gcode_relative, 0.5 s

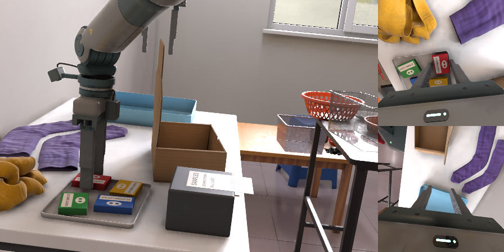R 635 -335 245, 0 0 -100, 98 17 0, 60. L 692 84 23, 0 0 -100, -3 -100 0, 59. Camera 463 954 374, 5 -97 -25, -99 -8 9

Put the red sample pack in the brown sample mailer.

T2 G91 G1 X-0.1 Y0.2 Z0.1 A0.1 B0.1 C-0.1 S53.0
